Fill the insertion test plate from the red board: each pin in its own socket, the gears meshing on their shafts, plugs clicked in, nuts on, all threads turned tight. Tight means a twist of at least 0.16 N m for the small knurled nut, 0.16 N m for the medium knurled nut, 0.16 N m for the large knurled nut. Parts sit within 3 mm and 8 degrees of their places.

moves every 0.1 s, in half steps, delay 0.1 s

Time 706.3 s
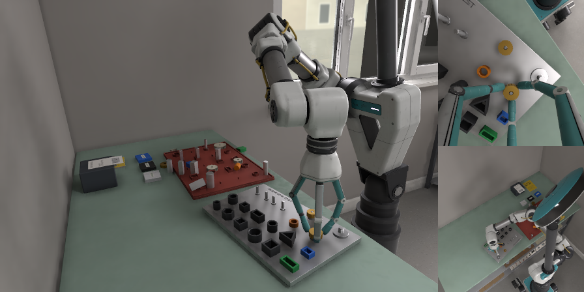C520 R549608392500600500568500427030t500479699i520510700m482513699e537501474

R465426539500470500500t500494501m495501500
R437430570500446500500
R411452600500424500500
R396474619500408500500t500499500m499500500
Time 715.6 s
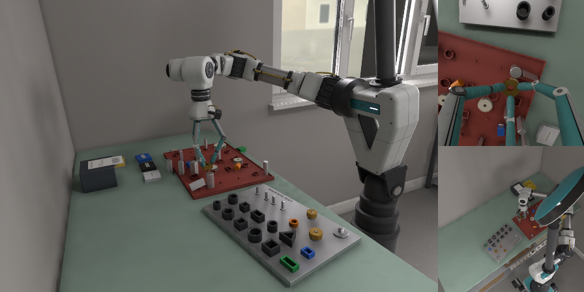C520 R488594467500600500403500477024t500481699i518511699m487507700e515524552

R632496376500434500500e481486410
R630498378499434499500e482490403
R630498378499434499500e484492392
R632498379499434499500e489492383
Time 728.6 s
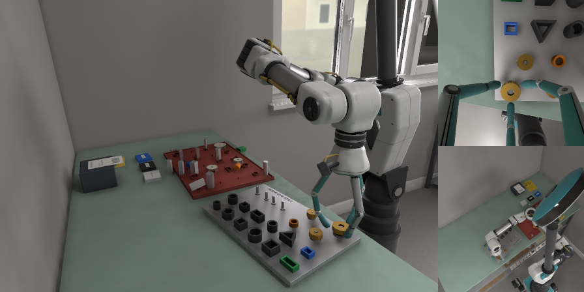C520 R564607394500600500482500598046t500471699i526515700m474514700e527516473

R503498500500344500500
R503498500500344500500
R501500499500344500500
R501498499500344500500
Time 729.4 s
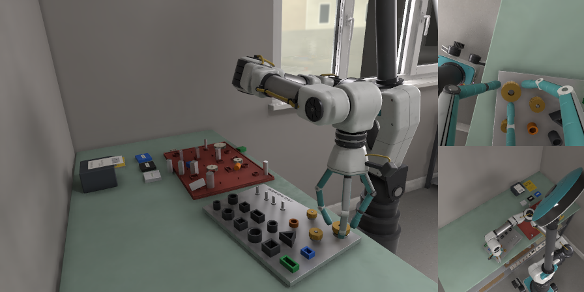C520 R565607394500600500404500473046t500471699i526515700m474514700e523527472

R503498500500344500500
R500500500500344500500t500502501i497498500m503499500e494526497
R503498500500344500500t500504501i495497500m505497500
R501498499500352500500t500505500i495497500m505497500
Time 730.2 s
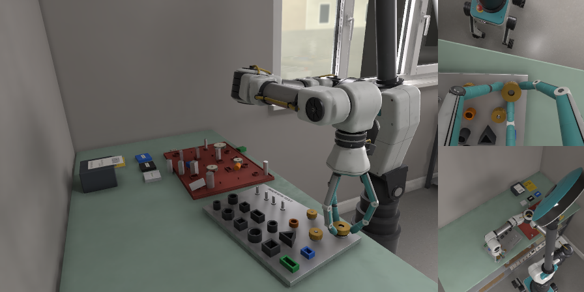C520 R565607394500600500510500400034t500478700i521513700m479511700e521535472

Rt500508497i488493496m512495496
Ri489493497
R503498500500508500500
R501498499500546500500m512495496
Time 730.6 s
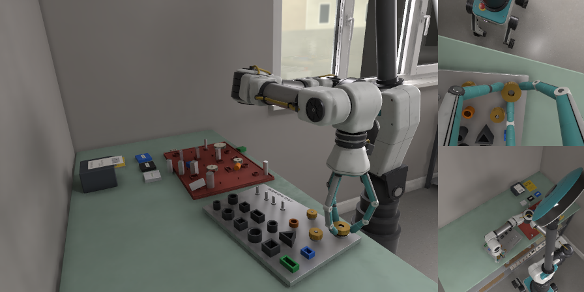C520 R565607394500600500512500401032t500478699i519512700m480510700e521535472

R501498499500590500500i489493496m513495496
R503498500500626500500
R503498500500646500500t500508498i487494496e504474504
R503498500500652500500m512493497
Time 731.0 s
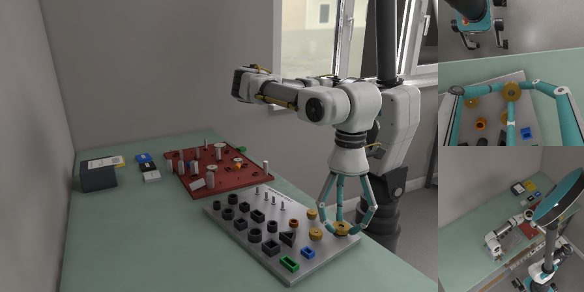C520 R564607394500600500458500409032t500478699i520511700m481511699e521533472

R503498500501654501500i486495496m512493496
R501498499501654501500i486494496
R501498499500656500500t500509498
R501498499500656500500i485494496
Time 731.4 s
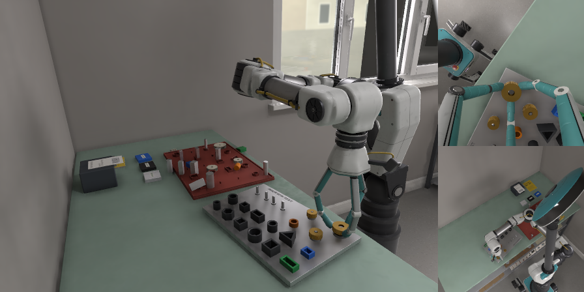C520 R565607394500600501405500469032t500478699i520511700m481511699e523528472

R501498499500656500500m513493496e509466505
R500498500500656500500
R501498499500656500500t500510497i485494495
R501498501500656500500i484493495m515493495
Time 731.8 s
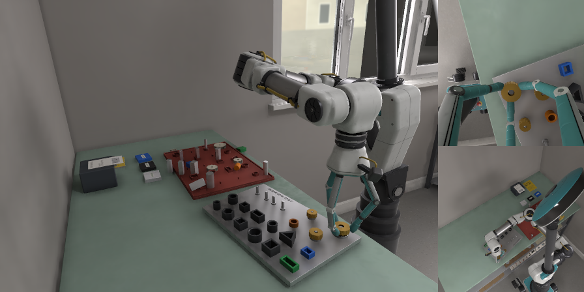C520 R565607394500600500413500549032t500478699i519511699m480511699e524523473

R501498501500656500500
R501498501501656501500
R501498501503654500500e520458502
R501498501501654499500
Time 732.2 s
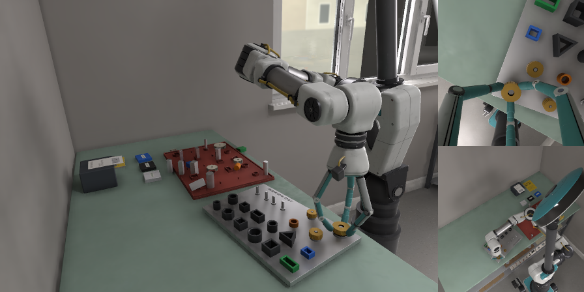C520 R565607394500600500478500597032t500478699i519511699m480511699e527517473

R501498501500654500500
R501498501500656500500
R503498500500656500500
R503498500500656500500
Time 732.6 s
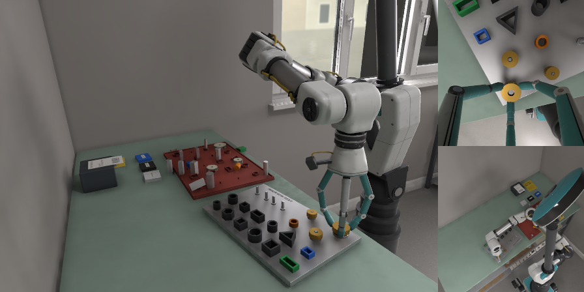C520 R564607394500600500548500588032t500478699i519511699m480511699e529512473

R504498501500656500500e535452497
R504498501500656500500
R504498501501656499500
R503498500501656499500
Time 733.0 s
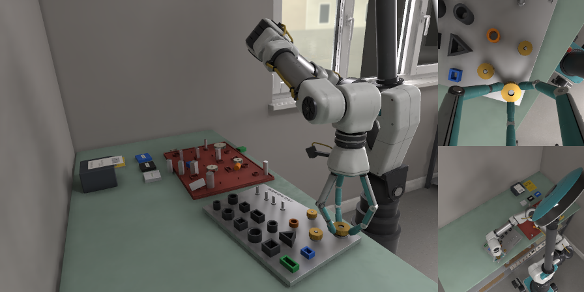C520 R564607394500600499597500524032t500478699i519511699m481511699e535504473

R503498500501654499500i484495495e551448494
R503498500500654500500
R503498500500648500500t500508498i488496497m511494497
R503498500500610500500t500503499i496498499m504498499
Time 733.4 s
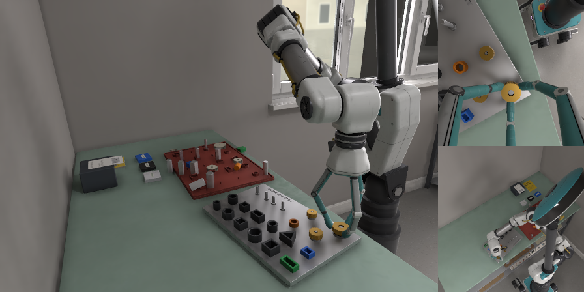C520 R564607394500600500583500445032t500478699i519512699m480510699e542496472

Rt500499500i501500500m500501500
R503498500500528500500t500499500i501500500m499501500
Rt500498500i502501500m499501500
Rt500498500i502502500m498501500
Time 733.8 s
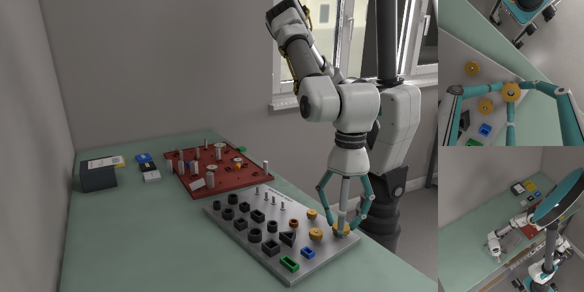C520 R564607394500600500557500418036t500476699i521511700m478512700e548491471

Rt500495500i504503500m496503500
Rt500496500
hold
hold
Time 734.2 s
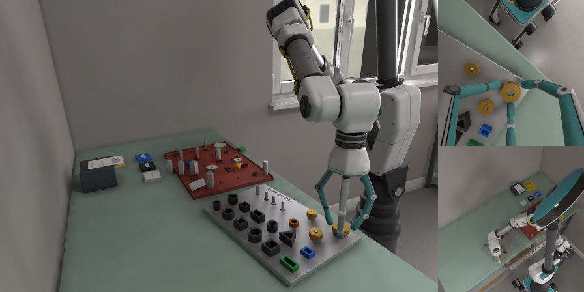C520 R565607394500600500557500418045t500471699i525514700m474514700e548491471

R501498499500492500500
R503498500500454500500
R503498500500408500500
R501498501500372500500
R500498500499354501500
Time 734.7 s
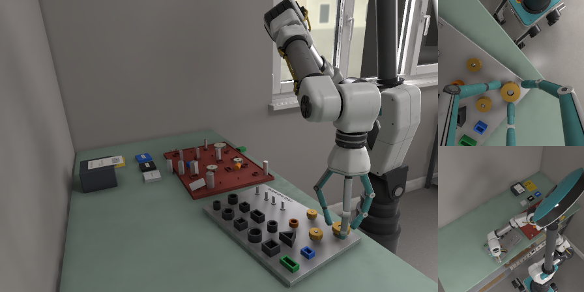C520 R565607394500600500571500429046t500471699i525515700m474515700e546493472

R500498500499348501500
R500498500499346501500
R501498499500346500500
R500498500500346500500
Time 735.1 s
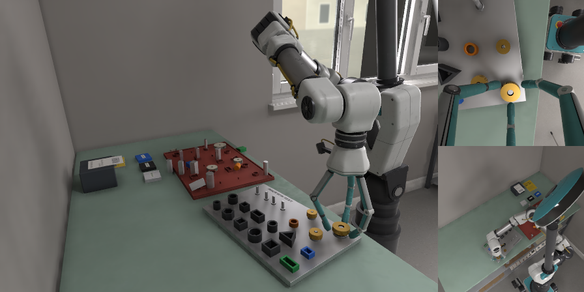C520 R565607394500600499599500511046t500471699i525515700m474515700e535503473

R501500499500344500500
R501498499499344501500e467550500
R501498499499344501500
R503498500499346501500
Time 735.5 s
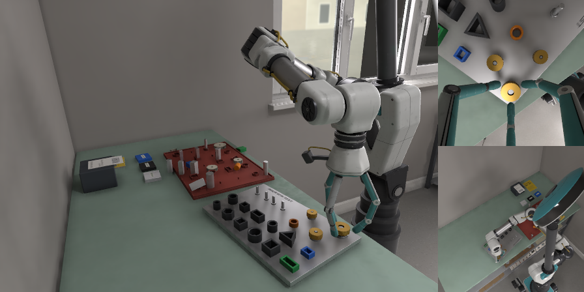C520 R565607394501600500567499574046t500471699i525515700m474515700e530510473

R503500500500346500500
R501500501500344500500
R503500500500344500500e480544498
R503498500499344501500
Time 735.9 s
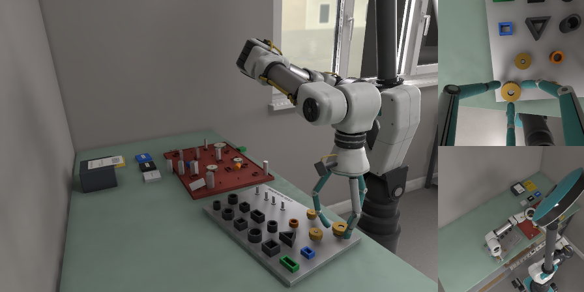C520 R564607394501600500490500600046t500471699i525515700m474515700e527517473

R503498500499344501500
R503498500499344501500
R503498500500344500500
R501498499500344500500e490534496
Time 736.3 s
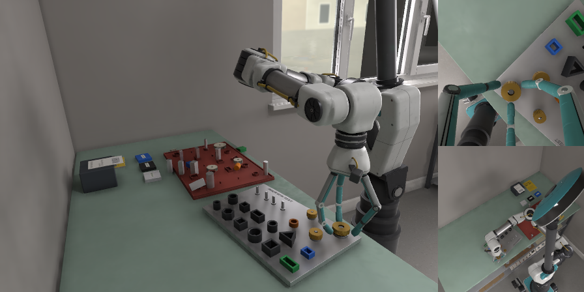C520 R565607394500600500420500560046t500471699i525515700m474515700e524523473

R501498499500344500500
R503498500500344500500
R503500500500344500500
R500500500500346500500
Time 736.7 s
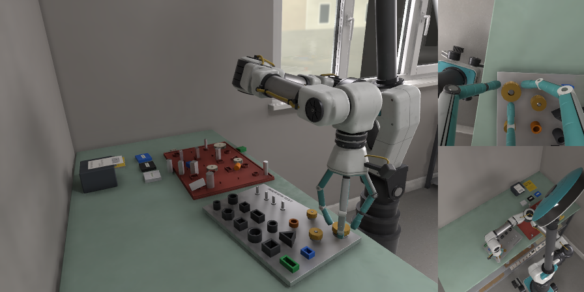C520 R565607394500600500402500481046t500471699i525515700m474515700e523528472

R501498499500346500500
R503498500500344500500t500502501i497498500m503498500e493522502
R503498500500344500500t500504501i495497500m505497500
R503498500500352500500t500505500m505497500
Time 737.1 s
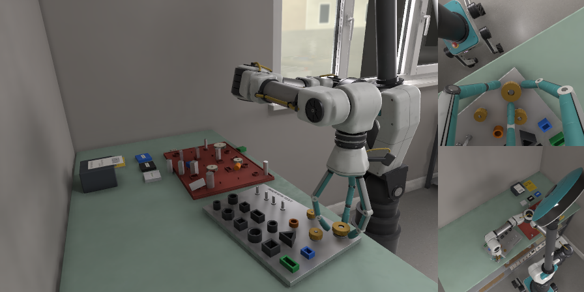C520 R564607394500600500448500415045t500471699i524514700m475514700e521533472

R503500500500390500500t500506500i495497500m505497500
Rt500506500i499499500m505497500
Rt500501499i498499499m503499499
R503498500t500505498i493495497m508497497
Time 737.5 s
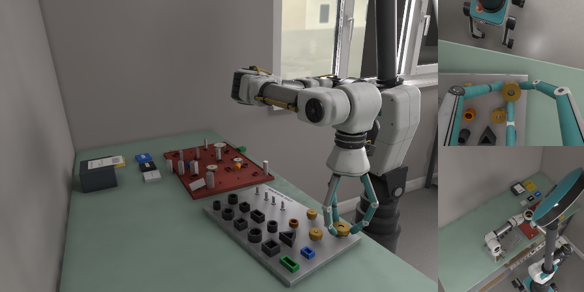C520 R564607394500600500510500401034t500477700i520512700m479511700e521535472

R503498500500496500500t500509497i487492496m513494496
Rt500508498i490493497m512496497
Ri490493497
hold
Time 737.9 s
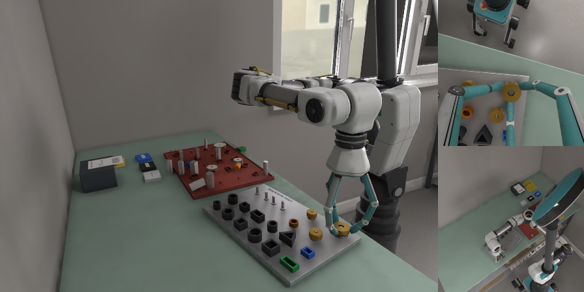C520 R565607394500600500515500401032t500478699i519512699m480510700e521536472

R503498500500508500500i489493497m512495497
R503498500500546500500t500508498m513495496
R503498500500592500500
R503498500501628501500i488493496
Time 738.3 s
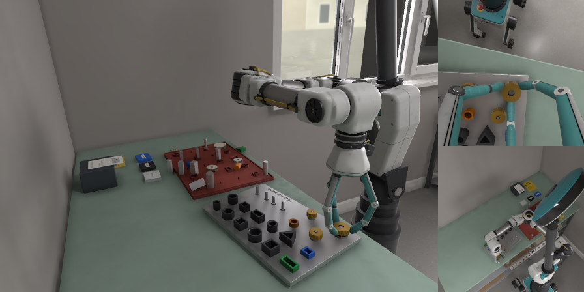C520 R564607394500600500504500400032t500478699i520511700m480511700e521536472

R503498500501646501500i487493496m512493496
R501498499501652501500t500508498e506474503
R501498499500654500500i486493496
R501498499500656500500m513493496
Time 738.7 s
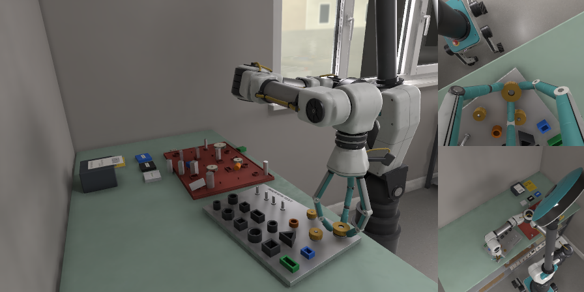C520 R565607394500600501434500425032t500478699i520511700m480511699e522533472

R501498499500656500500t500509498
R501498499500656500500
R501498499501656501500e509470502
R503498500501656501500t500510497i485494496
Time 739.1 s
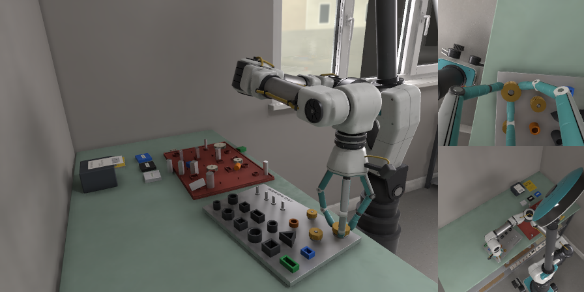C520 R565607394500600500400500508032t500478699i520511700m480511699e523527472

R503498500501656501500i485494495
R503498500500656500500t500511496i485493495m514492495e512462505
R501498501500656500500t500510497
R501498501500656500500
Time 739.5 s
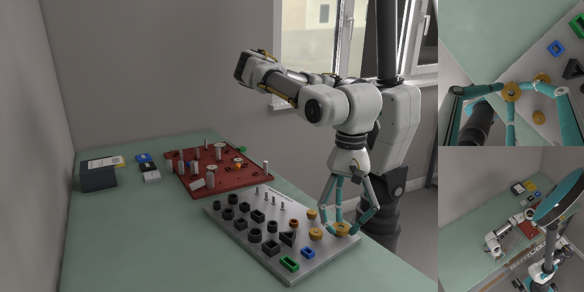C520 R565607394500600500431500572032t500478699i520511699m480511699e524523472

R501498501500656500500
R501498501500656500500
R501498501500656500500e520456505
R503498500500656500500
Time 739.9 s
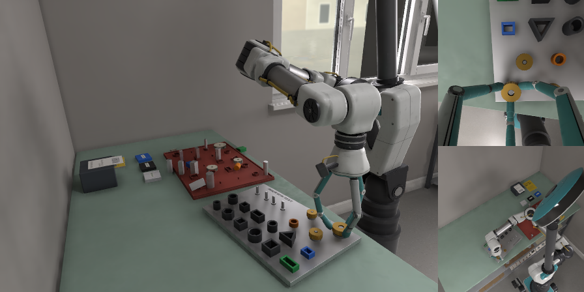C520 R565607394500600500507500600032t500478699i519511699m480510699e527517473

R503498500500656500500
R503498500501656499500
R503498500501658499500
R503498500501658499500e537450498
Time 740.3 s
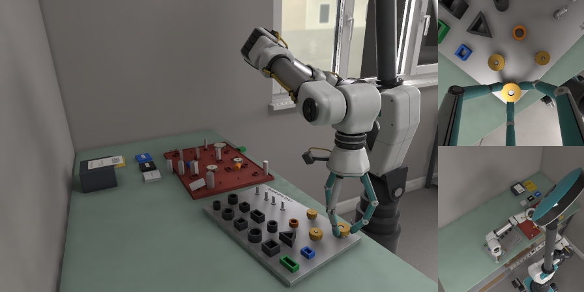C520 R564608394500600499579500562032t500478699i520511699m480510699e531509473

R503498500501656501500
R503498500501656501500
R503498500500656500500
R503498500500656500500
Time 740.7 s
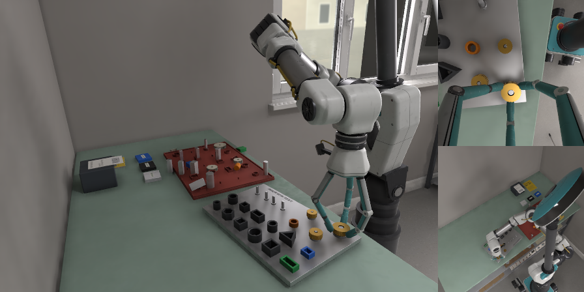C520 R564608394500600500599500483032t500478699i519511699m480510699e537501472

R503498500500648500500t500508498i488496497m511495497
R503498500500610500500t500503499i496498499m504498499
Rt500499500i501500500m499500500
R501498501500528500500t500499500i502501500m499501500
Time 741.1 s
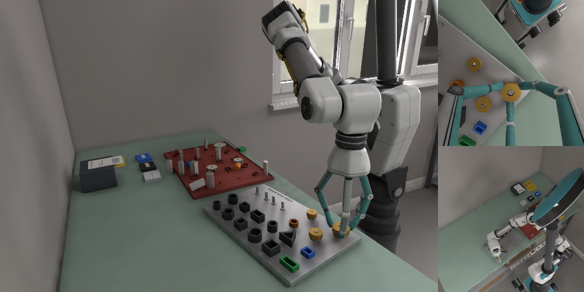C520 R564608394500600500563500422033t500477699i520511699m479510700e545494471

Rt500498500m499501500
Rt500498500i502501500m499501500
Rt500496500i504503500m496502500
Rm497503500
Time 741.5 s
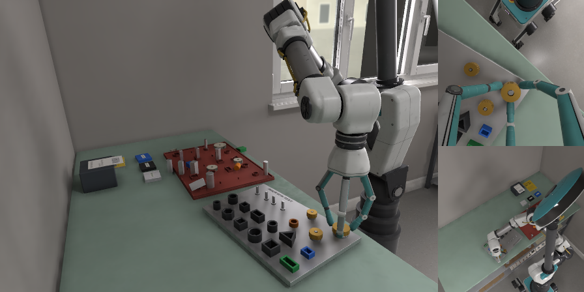C520 R565607394500600500557500418038t500474699i522512700m477512700e546493471

hold
Rt500499500
R501498499500492500500
R503498500500454500500
R503498500500410500500
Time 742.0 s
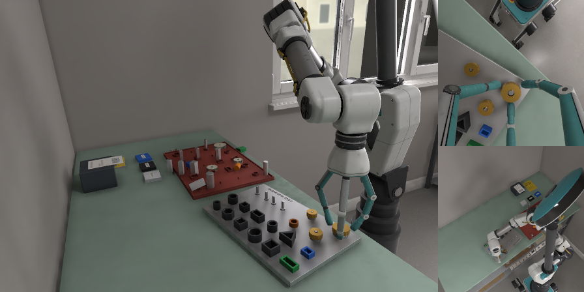C520 R564608394500600500557500418045t500471699i525515700m475515700e546493471

R503498500500372500500
R500498500500354500500
R501498499499348499500
R501498499497346500500e451556504
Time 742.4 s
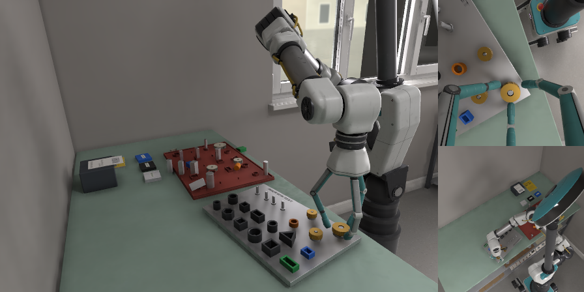C520 R565607394500600500592500461046t500471699i525515700m475515700e540498472

R501498499499346501500
R503498500499346501500
R503498500499344501500
R500498500500344500500
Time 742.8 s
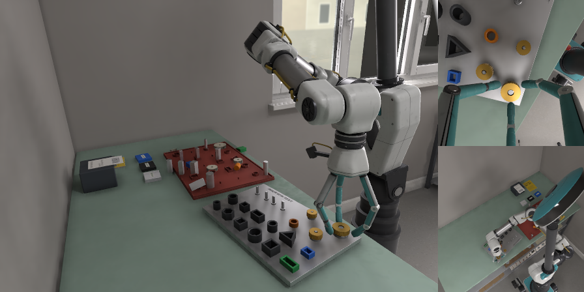C520 R565607394500600500591500541046t500471699i525515700m475515700e533506473

R500498500500344500500e470550500
R501498499500346500500
R503500500499344501500
R503500500499344501500
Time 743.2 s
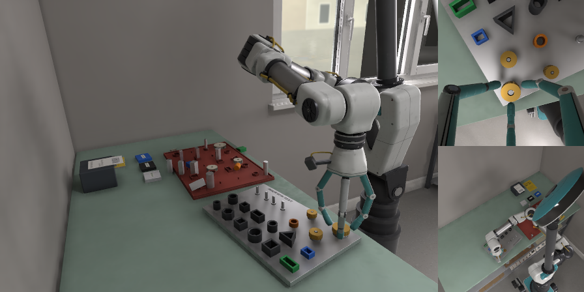C520 R564607394501600500531500595046t500471699i525515700m475515700e528514473

R503500500499344501500
R503498500500344500500e483542498
R501498499500344500500
R503498500500344500500
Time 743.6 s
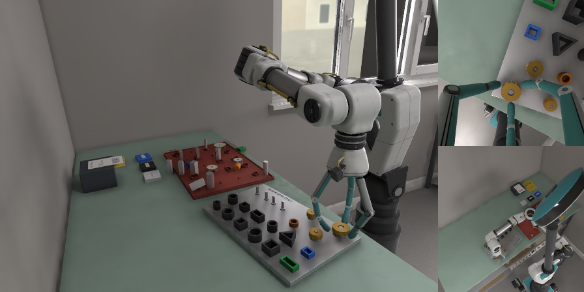C520 R565607394500600500451500587046t500471699i525515700m475515700e525521473

R501498499500344500500
R503498500500346500500e490530499
R501498499499346501500
R503498500499344501500
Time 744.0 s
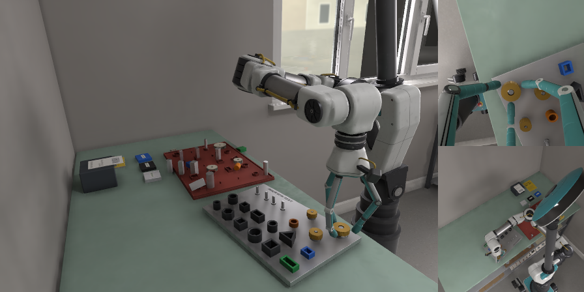C520 R564607394500600501402500522046t500471699i525515700m475515700e523527472

R503498500500344500500
R503500500500344500500
R501500499500344500500
R503500500500344500500t500502500i498498500m503498500
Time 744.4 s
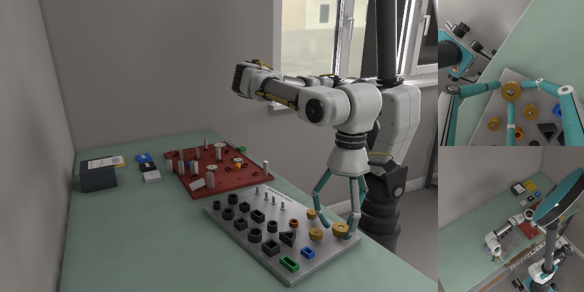C520 R564607394500600500418500443046t500471699i525515700m475515700e522531472

R503498500500344500500t500504500i496497500m505497500e494522500
R503498500500352500500t500504500i496497500
R501498499500390500500t500504500i495498500m505497500
Rt500504500i495498500m501500500
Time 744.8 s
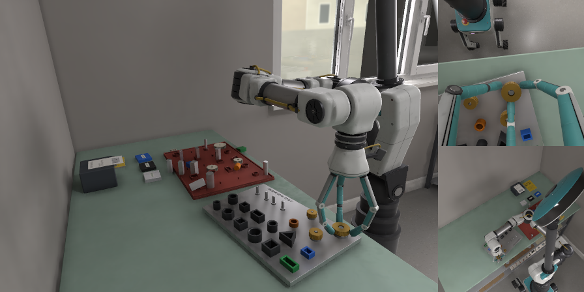C520 R565607394500600500486500401037t500475699i522512700m479512700e521535472

Rt500504501i499500500
Rt500502499i496497498m505497498
Rt500506498i491493497m511493497
Rt500510496i486490495m516491495
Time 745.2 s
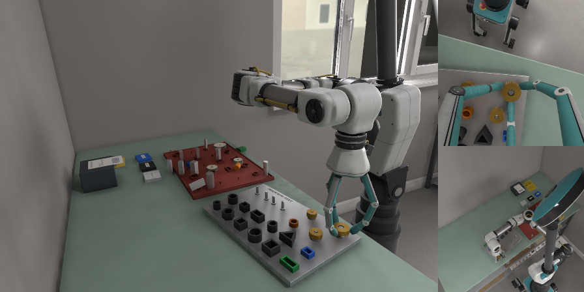C520 R565607394500600500514500401034t500477700i520513700m479512700e521536472

R503498500499506501500
R501498501499546501500
R501498501500590500500
R503498500500628500500
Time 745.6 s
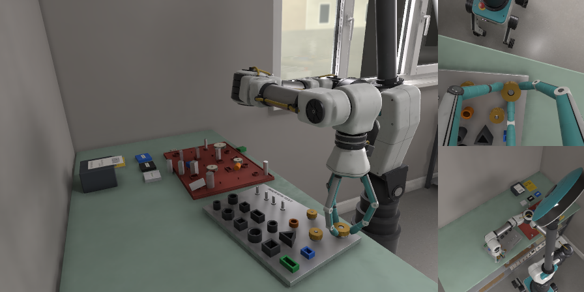C520 R564607394500600500509500400032t500478699i520511699m481511699e521536472

R503498500500646500500i485493495
R503498500500652500500e504472504
R503498500500654500500
R503498500501656499500
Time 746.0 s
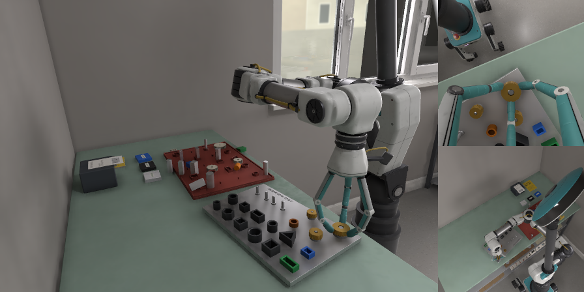C520 R564608394500600500442500418032t500478699i519511699m481511699e521533472

R503498500501656499500m513490495
R503498500501656499500
R503498500500656500500
R503498500501656501500
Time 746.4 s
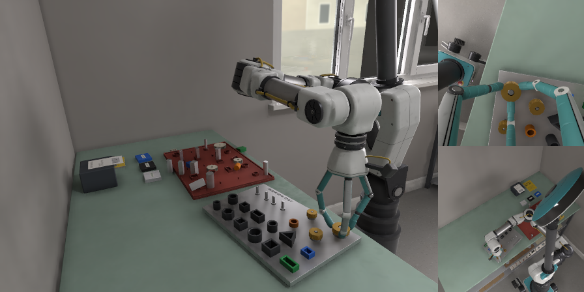C520 R564608394500600500401500488032t500478699i519511699m481511699e522529472

R503498500501656501500e509468505
R503498500500656500500
R503498500500656500500
R503498500500656500500e513460506
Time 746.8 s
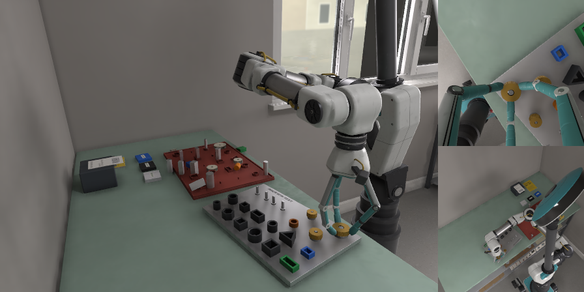C520 R564608394500600500424500565032t500478699i519511699m481510699e524524472

R503498500500656500500
R503498500500656500500
R503498500500656500500
R503498500500656500500
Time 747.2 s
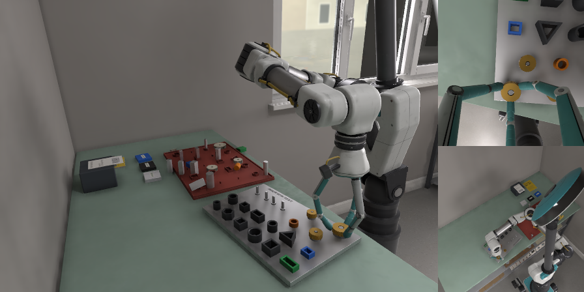C520 R565608394500600500507500600032t500477699i519511699m481510699e527516473

R503498500500656500500
R501498499500656500500e531450498
R501498499501656499500
R501498499501656499500
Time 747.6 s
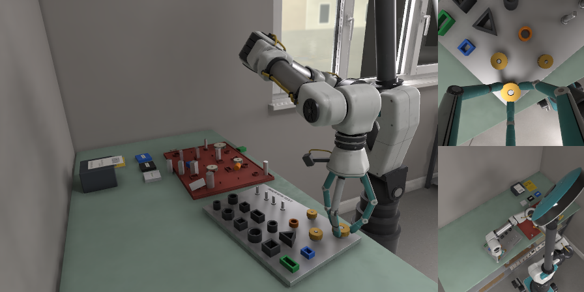C520 R565608394500600500579500562032t500477699i519511699m481510699e532508473

R503498500500656500500
R501498501500656500500
R503498500501656501500
R503498500500656500500
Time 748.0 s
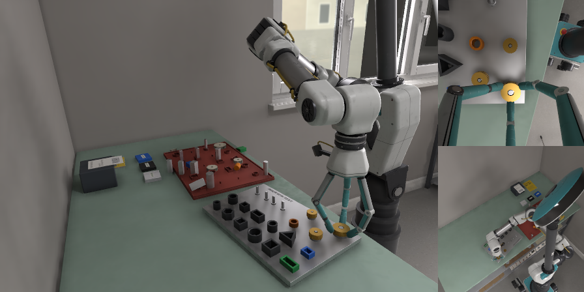C520 R565608394500600499600500494032t500477699i519511699m481510699e536502473

R500498500500648500500t500508498i490494497m511494497
R501498501500610500500t500503499i497498499m504498499
R501498501500566500500t500499500i501500500m499500500
Ri501501500m499500500
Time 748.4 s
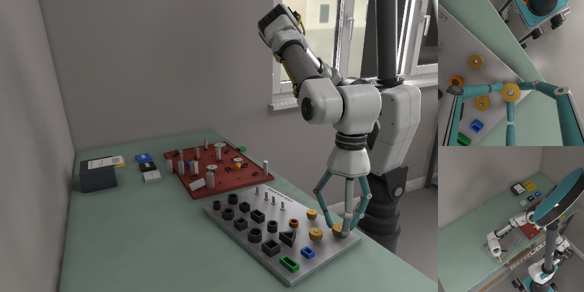C520 R564608394500600500567500426033t500477699i519511699m480511700e543495472

Rt500498500i501501500m499500500
Rt500498500i502501500m498500500
Rt500496500i503502500m497501500
Rt500498500
